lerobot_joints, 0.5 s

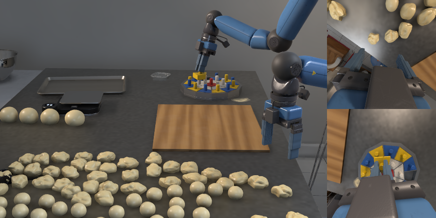R joints 69 19 87 16 -99 -63, 313 -656 115, 29 0 -96, -4 -100 -1, 14. L joints -4 27 79 0 -105 4, 591 178 122, 0 0 -100, 0 -100 0, 94. Torso joints 721. Base. Camera 1429 1077 644, -45 -83 -33, -88 47 0
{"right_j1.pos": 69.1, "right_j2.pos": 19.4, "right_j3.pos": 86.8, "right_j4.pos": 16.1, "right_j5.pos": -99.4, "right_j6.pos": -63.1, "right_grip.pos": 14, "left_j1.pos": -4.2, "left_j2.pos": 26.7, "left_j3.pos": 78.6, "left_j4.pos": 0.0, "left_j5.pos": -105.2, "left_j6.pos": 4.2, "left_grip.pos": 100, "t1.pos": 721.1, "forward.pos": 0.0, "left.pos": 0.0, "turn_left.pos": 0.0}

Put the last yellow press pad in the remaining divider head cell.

{"right_j1.pos": 80.6, "right_j2.pos": 31.3, "right_j3.pos": 67.9, "right_j4.pos": 16.9, "right_j5.pos": -96.8, "right_j6.pos": -80.1, "right_grip.pos": 7, "left_j1.pos": -4.2, "left_j2.pos": 26.7, "left_j3.pos": 78.5, "left_j4.pos": 0.0, "left_j5.pos": -105.2, "left_j6.pos": 4.2, "left_grip.pos": 100, "t1.pos": 721.1, "forward.pos": 0.1, "left.pos": 0.1, "turn_left.pos": 0.0}
